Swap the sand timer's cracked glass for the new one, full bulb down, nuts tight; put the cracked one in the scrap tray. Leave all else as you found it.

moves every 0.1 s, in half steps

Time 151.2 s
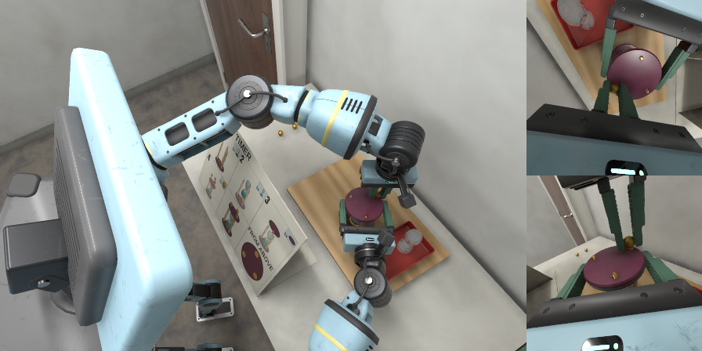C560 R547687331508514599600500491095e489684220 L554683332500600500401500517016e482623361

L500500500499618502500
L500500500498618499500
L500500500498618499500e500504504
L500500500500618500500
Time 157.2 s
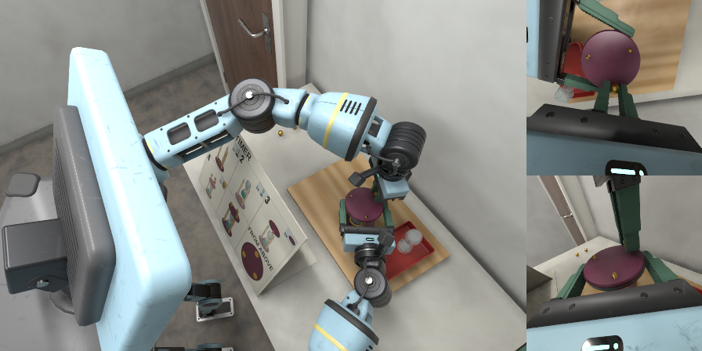C560 R547687331509514599600500491095e488684221 L554683332500600501499499600016e483627361

L500500500498618499500
L500500500497618501500e499502502
L500500500499618502500
L500498500499618502500
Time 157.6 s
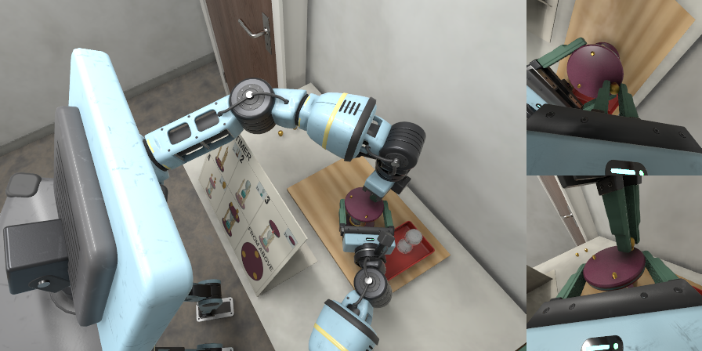C560 R547687331509514599600500491095e489684220 L554683332500600501578500563016e483628362

L502500501497618501500
L502500501497618501500
L500498500498616499500
L500498500500612500500
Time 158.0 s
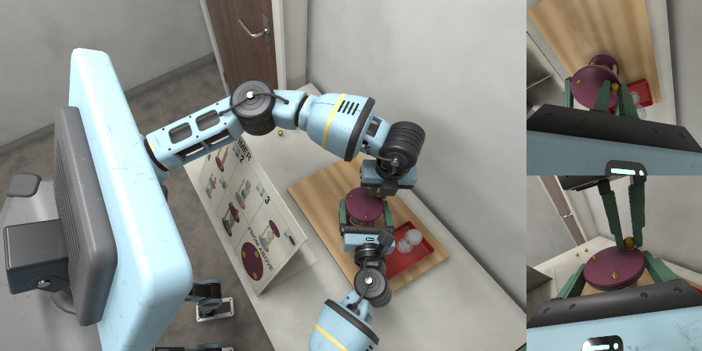C560 R547687331508514599600500491095e489684220 L554683332500600500598500480016e483630363

L500500500500612500500
L500500500500612500500e500500500
L500500500499612502500
L500500500499612502500
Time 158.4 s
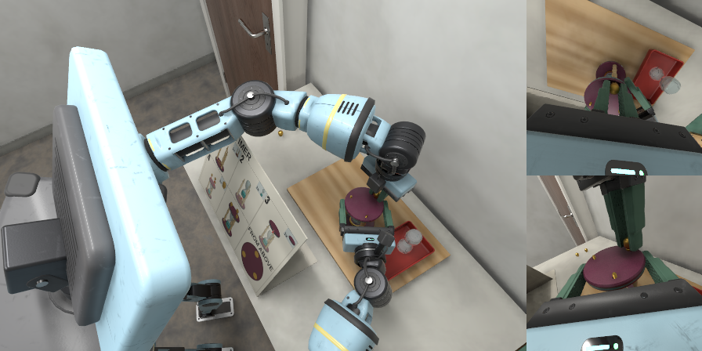C560 R547687331508514599600500491095e488684221 L554683332500600500549500413016e483630363

L500500500500614500500
L500498500498612499500
L500498500497590501500
L500500500500546500500
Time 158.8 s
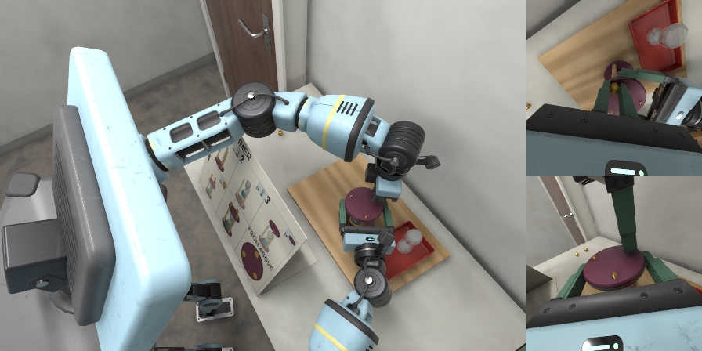C560 R547687331508514599600500491095e488684221 L554683332500600500479500402016e483632363

hold
hold
L502500501500452500510
L502500501500406500500
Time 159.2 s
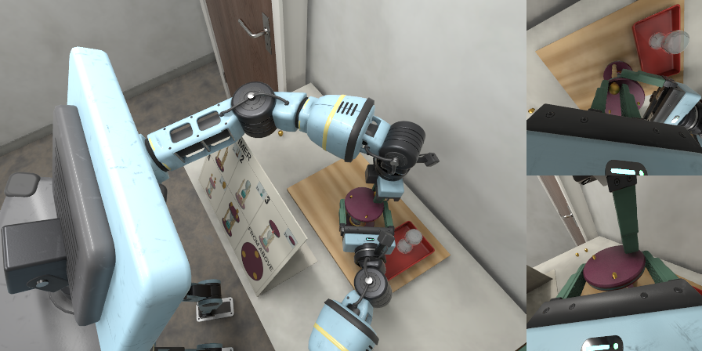C560 R547687331508514599600500491095e488684221 L554683333500600500502500400026e483632363

L500500500500390500500e498486499
L498500499500388500500
L500498500502386501500
L500500500502388501500
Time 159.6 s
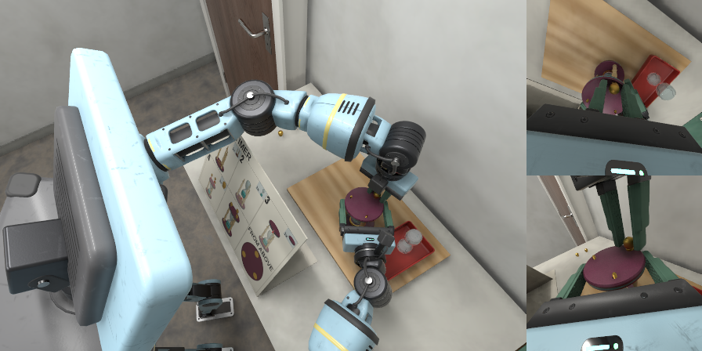C560 R547687331509514599600500491095e489684220 L554683332500600500577500436026e483630362

L500500500500388500500
L499500502501390498500
L500500500501390498500
L500500500500388500500
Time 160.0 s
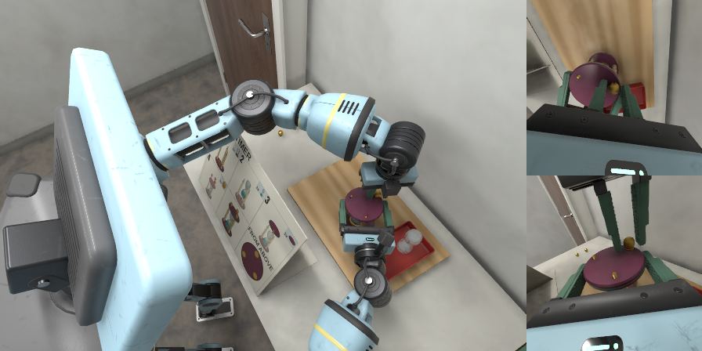C560 R547687331509514599600500491095e488684220 L554683332500600500599500515026e483629363

L500500500500388500500
L500502500500388500500
L500500500500388500500e499488497
L500500500502388501500
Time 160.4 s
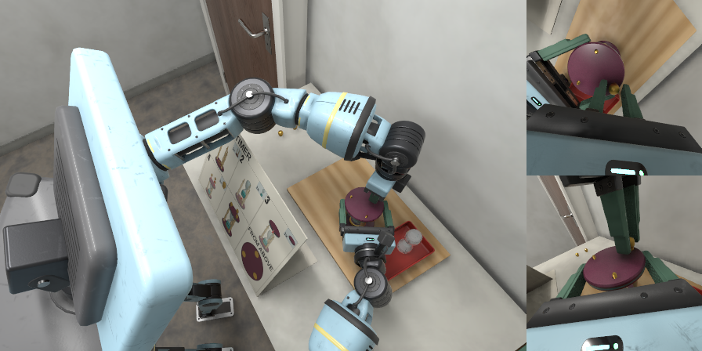C560 R547687331509514599600500491095e488684220 L554683333500600500554500584026e483628362

L500498500502390501500
L500502500500388500500
L502500501501388498500
L500500500503388499500
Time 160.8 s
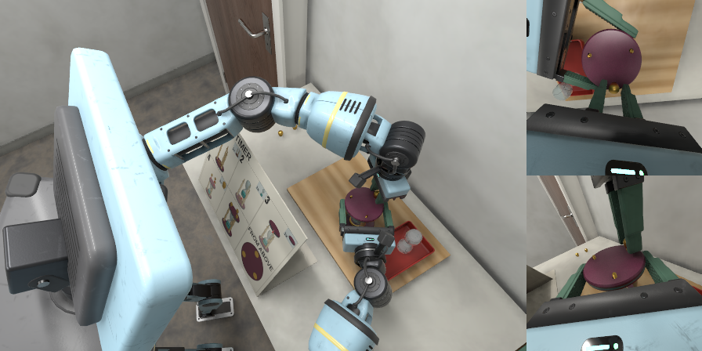C560 R547687331509514599600500491095e488684220 L554683333500600500471500596026e483626362

L500500500502388501500
L500500500500388500500
L500500500500388500500e497484496
L500500500500388500500
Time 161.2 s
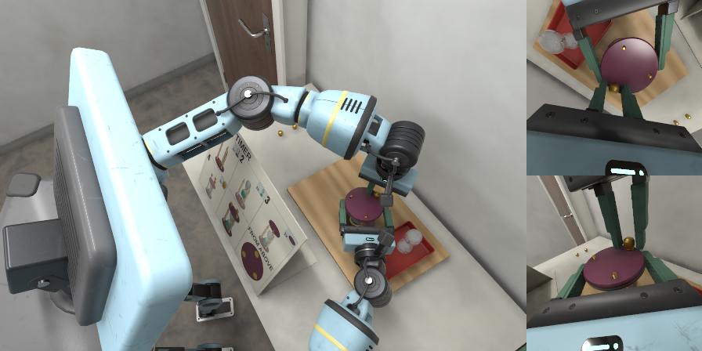C560 R547687331509514599600500491095e488684220 L554683333500600500409500542026e483624361

L500500500502386501500
L500500500502388501500
L500500500500388500500
L500500500500404500484
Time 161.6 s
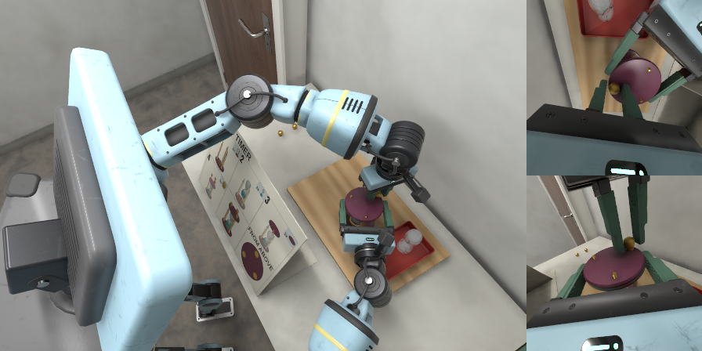C560 R547687331509514599600500491095e488684220 L554683333500600499408500460026e482622360

L500500500500480500500
L500500500500566500500
L500500500500602500500
L500500500500610500500
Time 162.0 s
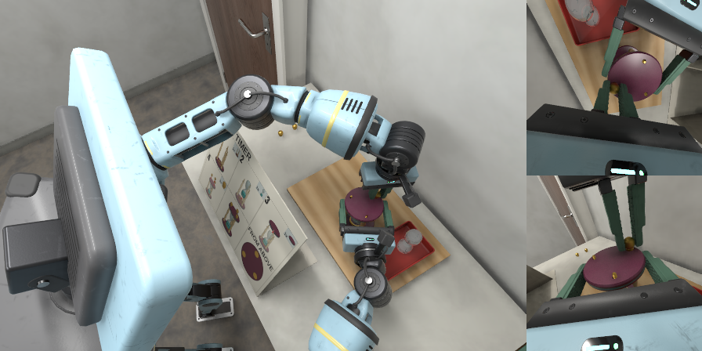C560 R547687331509514599600500491095e488684220 L554683332500600500400500504016e482623361

L500500500500608500500
L500500500500610500490
L500500500497610501500
L500500500497608501500e499502502
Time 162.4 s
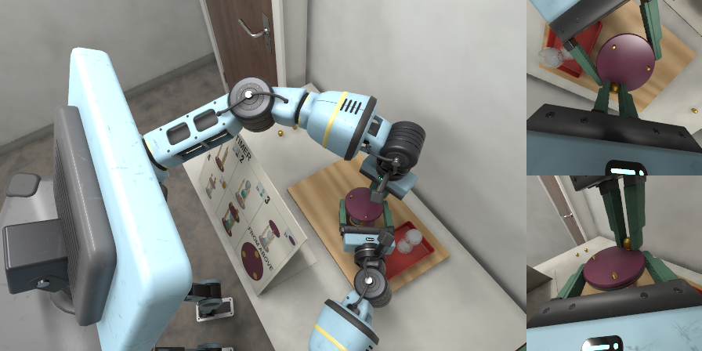C560 R547687331509514599600500491095e488684220 L554683332500600500436500577016e483626361

L500500500500608500500
L500500500500610500500
L500500500498608499500
L500500500497608501500
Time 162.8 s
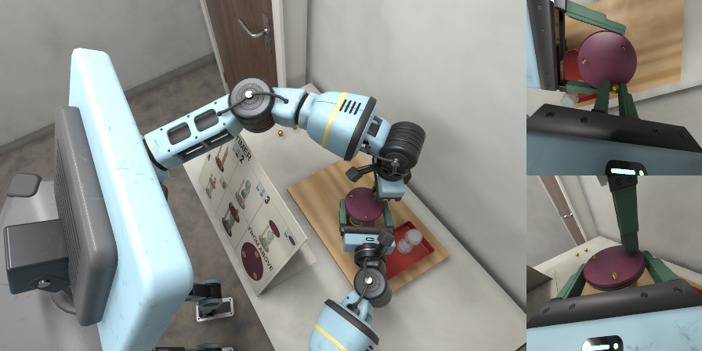C560 R547687331509514599600500491095e489684220 L554683332500600500503500600016e483627362

L500500500499608502500
L500500500500608500500
L499500502497608501500
L499500502497610501500
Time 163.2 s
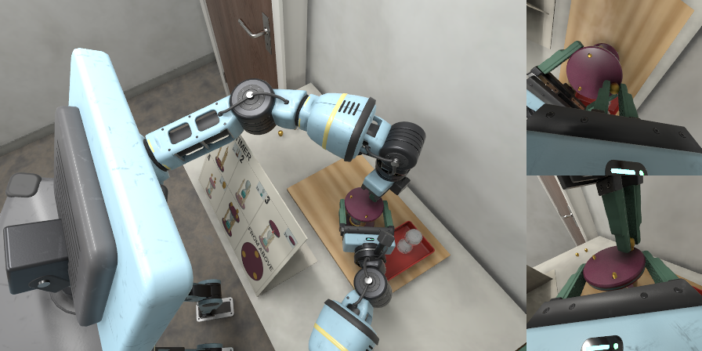C560 R547687331508514599600500491095e489684220 L554683332500600500582500557016e483629362

L500500500499608502500e498500499
L500500500500608500500
L500500500499608502500
L502500501499606502500
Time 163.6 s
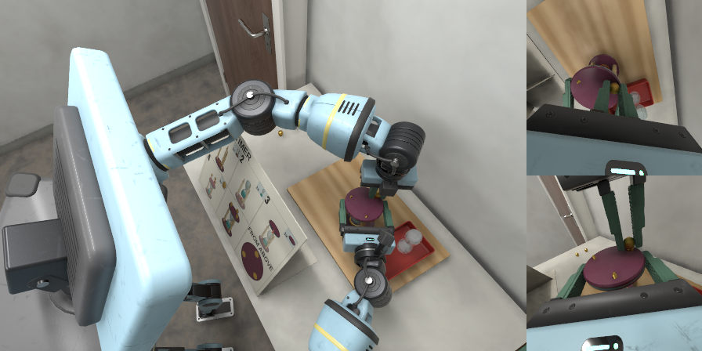C560 R547687331509514599600500491095e488684221 L554683332500600500598500478016e483629363

L500500500499594502500
L500500500500580500500
L500500500500576500500
L502500501500574500500
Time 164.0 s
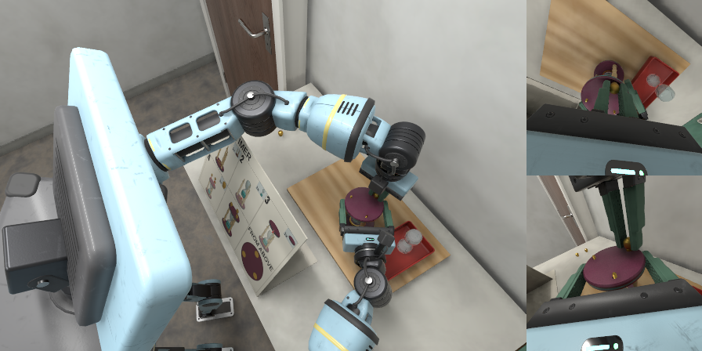C560 R547687331509514599600501491095e488684221 L554683332500600500566500425016e483631363

L502500501500572500500
L502500501500572500500
L500500500499572502500
L500500500499574502500
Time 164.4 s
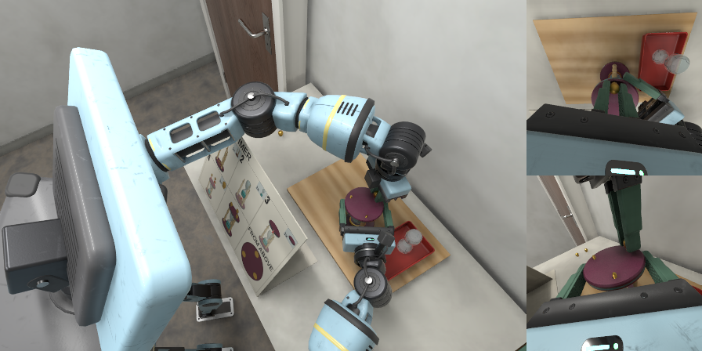C560 R547687331509514599600501491095e488684221 L554683332500600500517500401016e483632363

L502500501498574499500
L502500501498568499500e499496502
L502498501500542500500
L500498500500516500500
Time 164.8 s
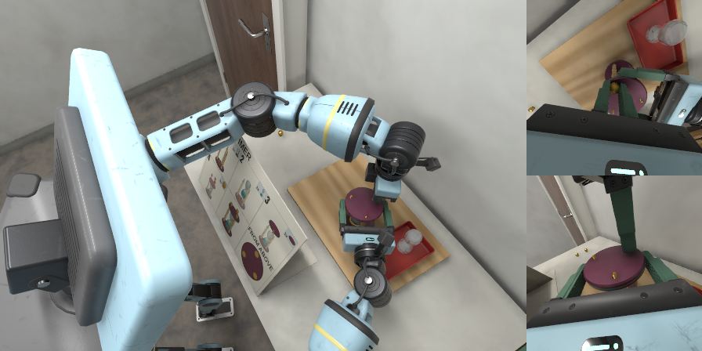C560 R547687331509514599600501491095e489684220 L554683332500600500478500403016e483631363

hold
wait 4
L502498501
hold
hold
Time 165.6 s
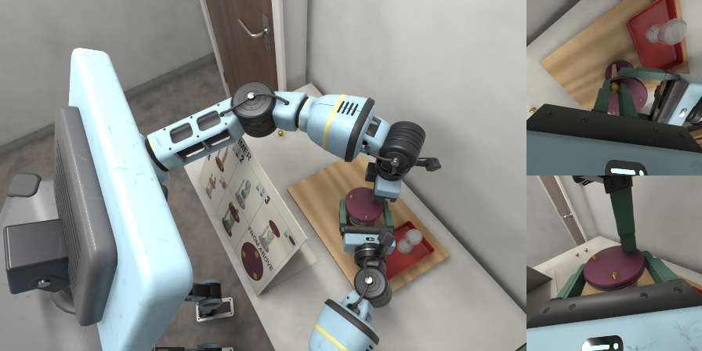C560 R547687331509514599600501491095e489684220 L554683332500600500477500403016e483631363

L500498500500456500510
L500498500500412500500
L500500500500398500500
L500500500500406500484
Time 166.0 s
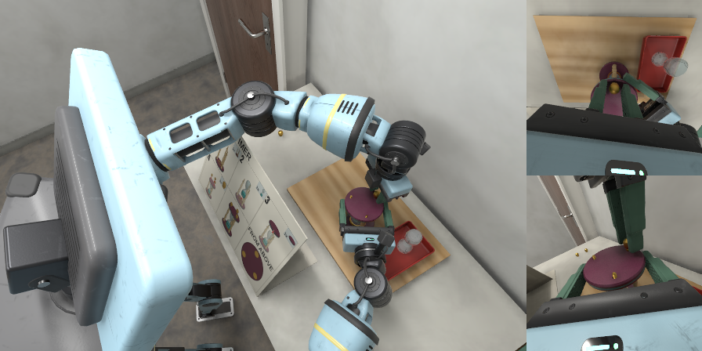C560 R547687331509514599600500491095e489684220 L554683333500600500537500407023e483631363

L500500500500440500500
hold
hold
L500500500500506500500
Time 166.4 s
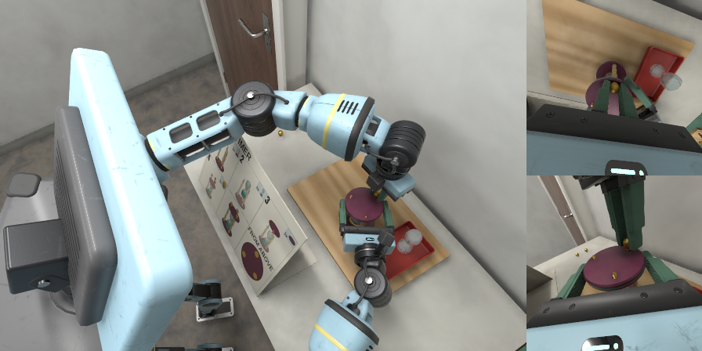C560 R547687331508514599600500491095e489684220 L554683333500600500553500415016e483631363

L500500500500530500490
L500500500500554500500
L500500500500566500500
L500500500500570500500
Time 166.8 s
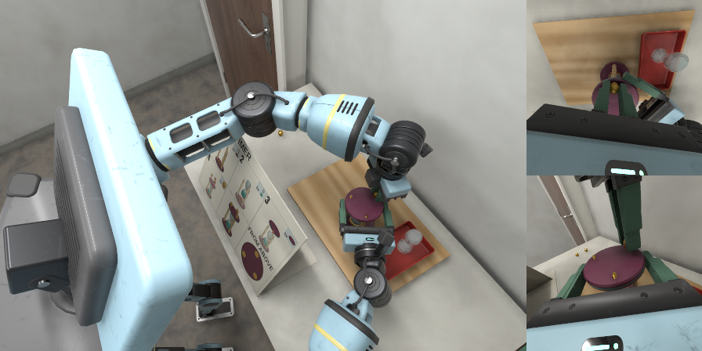C560 R547687331509514599600500491095e489684220 L554683332500600500514500401016e483631363

L500500500500570500500
L500500500500564500500
L500500500500540500500
hold
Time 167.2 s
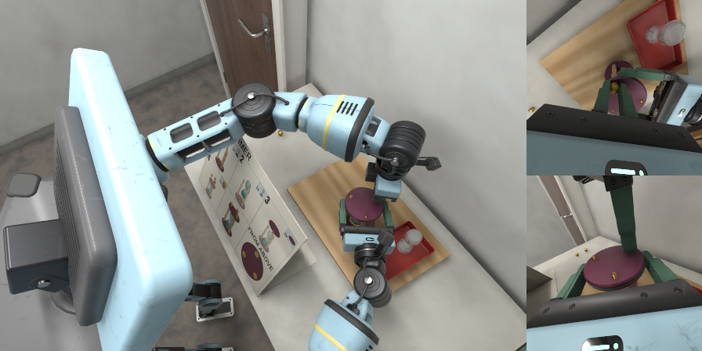C560 R547687331509514599600500491095e489684220 L554683332500600500478500403016e483632363

hold
hold
hold
hold
hold
L500502500
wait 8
L500500500500500500510
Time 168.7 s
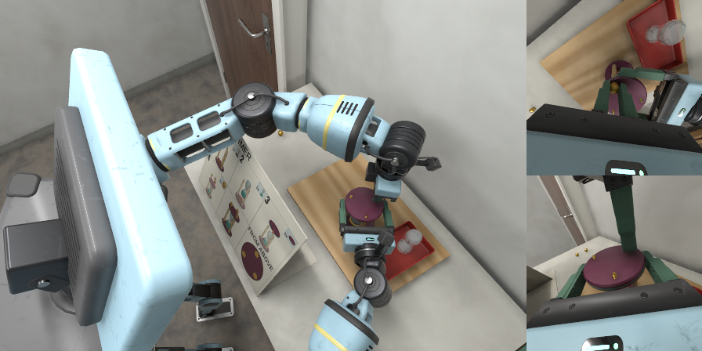C560 R547687331509514599600501491095e489684220 L554683332500600500478500403017e483632363

hold
hold
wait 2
L500500500500478500500
L500500500500436500500
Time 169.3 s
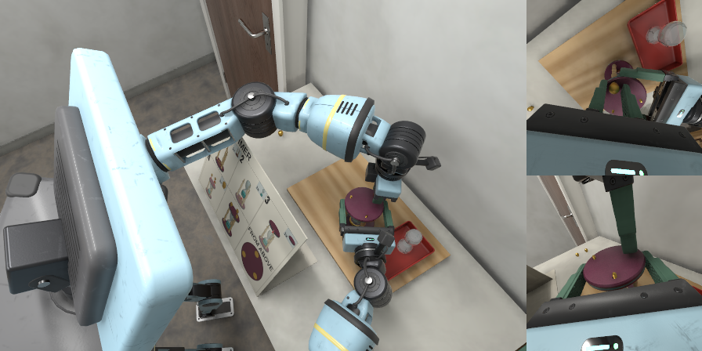C560 R547687331509514599600500491095e489684220 L554683332500600500484500401026e483632363

L502500501500410500500
L502500501500402500500
L500500500500400500500
L498500499500406500500
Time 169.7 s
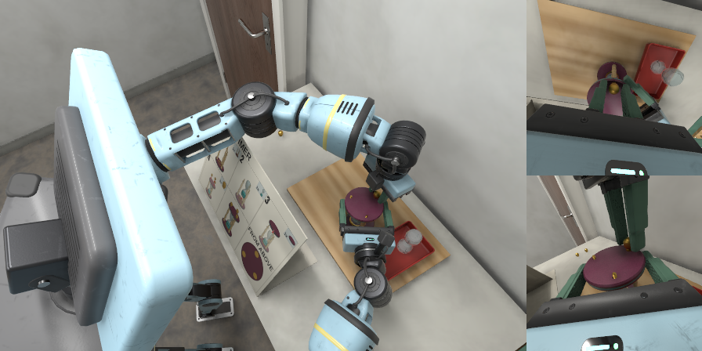C560 R547687331509514599600501491095e489684220 L554683332500600500553500415026e483632363

L500500500500442500500
L500500500500480500500
hold
hold
hold
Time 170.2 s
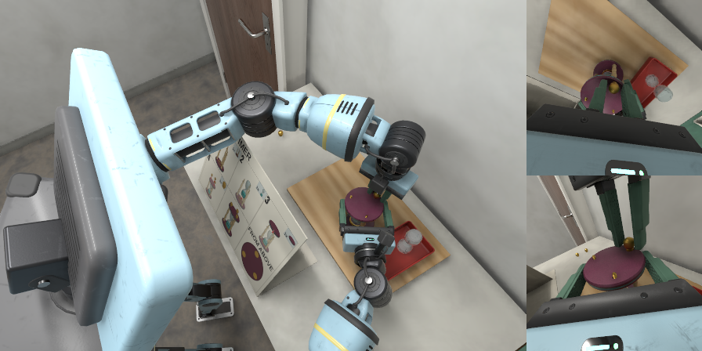C560 R547687331508514599600500491095e489684220 L554683332500600500573499432026e483632363

L500500500500500500492
hold
hold
L501500498500500500492
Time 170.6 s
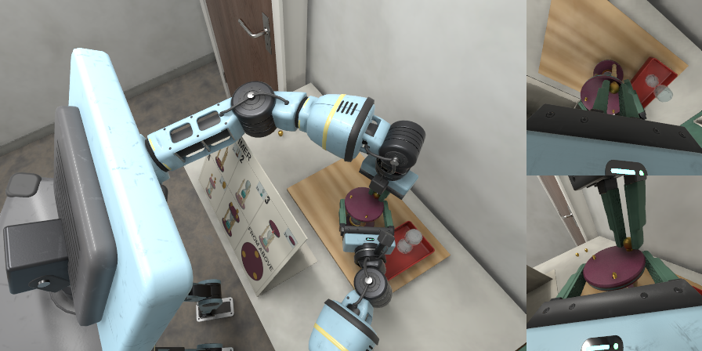C560 R547687331509514599600501491095e489684220 L554683332500600500573499432018e483632363

hold
hold
hold
L500500500500500500493
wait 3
L500502500500508500500
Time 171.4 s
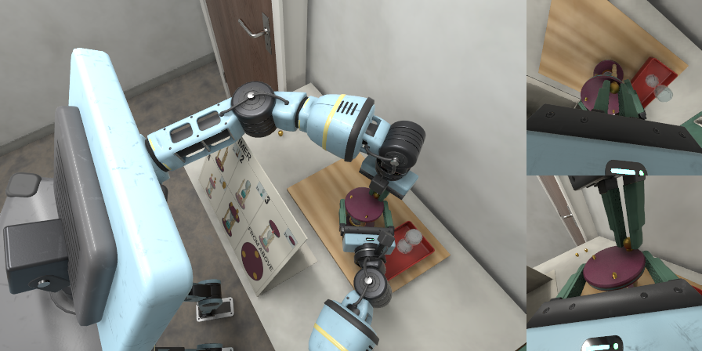C560 R547687330509514599600501491095e489684220 L554683332500600500573500432016e483632363

L500502500500520500500
L500500500500528500500
L500500500500490500500
hold
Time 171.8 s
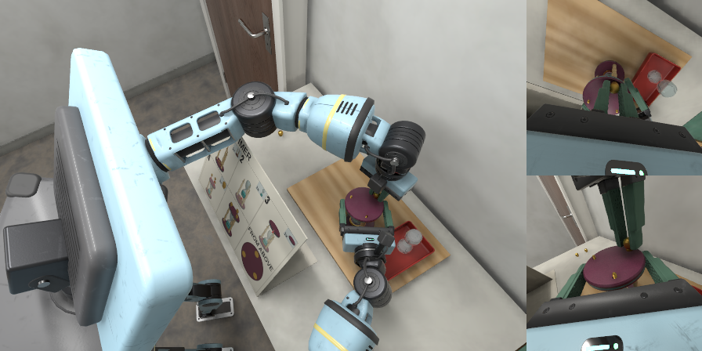C560 R547687331509514599600501491095e489684220 L554683332500600500565500424016e483632363

hold
hold
hold
L500500500500500500510
hold
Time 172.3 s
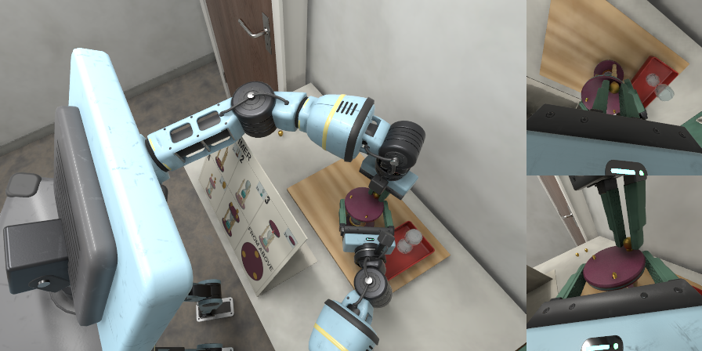C560 R547687331508514599600500491095e489684220 L554683332500600500572500430025e483632363

hold
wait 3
L500500500500498500500
L500500500500496500500
L502500501
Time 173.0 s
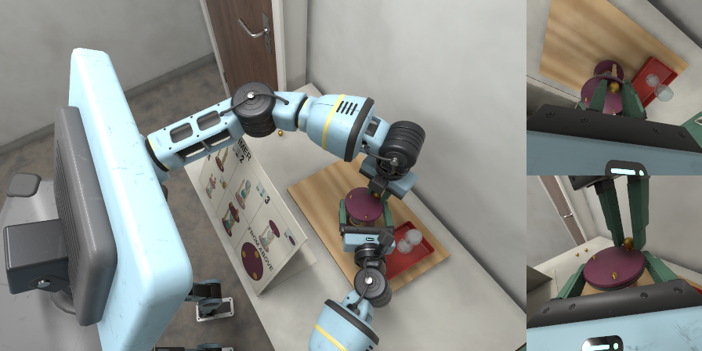C560 R547687331508514599600501491095e489684220 L554683332500600500573500431026e483632363

hold
hold
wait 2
L500500500500500500492
hold
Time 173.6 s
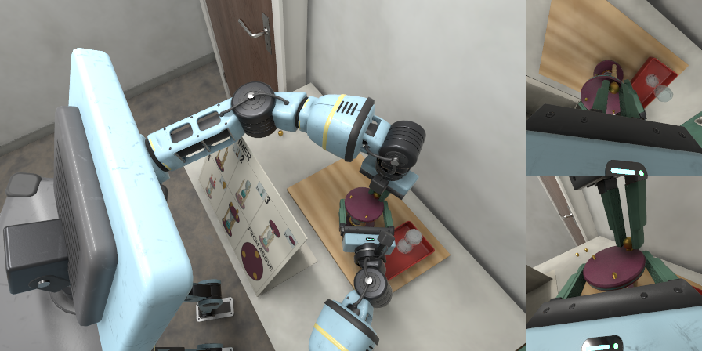C560 R547687331508514599600501491095e489684220 L554683332500600500573500432018e483632363

L500500500500500500492
hold
hold
hold
L500500500500500500493
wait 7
L500502500500504500500
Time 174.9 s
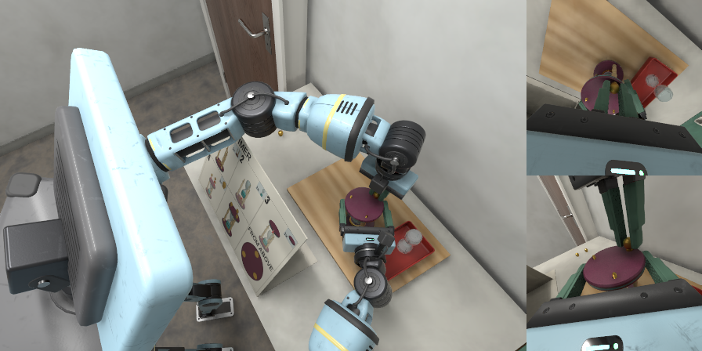C560 R547687331509514599600501491095e489684220 L554683333501600500573500431016e483632363

L500502500500514500500
L500502500500520500500
L500500500500492500500
hold
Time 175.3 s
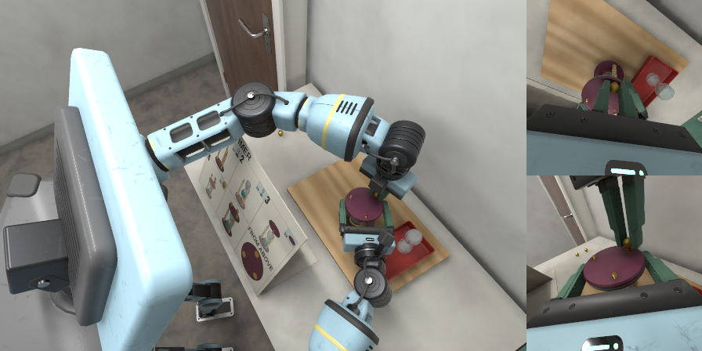C560 R547687331508514599600501491095e489684220 L554683332501600500572500431016e483632363

hold
hold
hold
L500500500500500500510
hold
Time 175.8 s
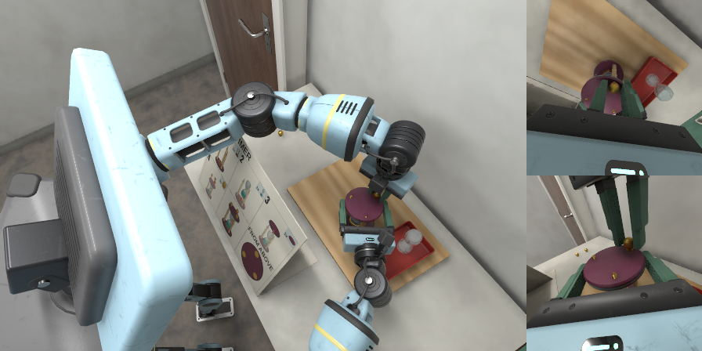C560 R547687331508514599600501491095e489684220 L554683332501600500572500431026e483632363

hold
hold
hold
L502488501
L499476502
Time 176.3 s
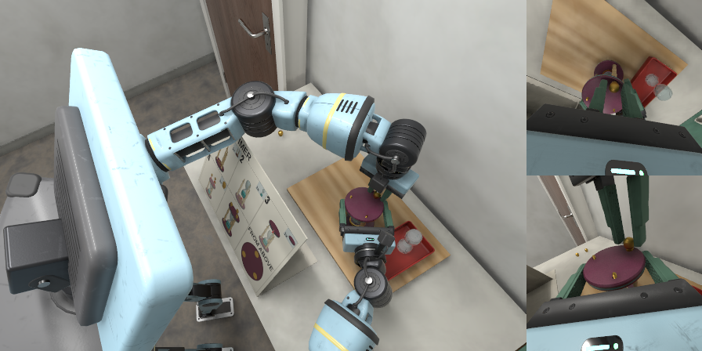C560 R547687331508514599600501491095e489684220 L554681333501600500572500431026e483631363

L495474506500502500503
L486480518
L470490541500506500500
L453502564500508500500
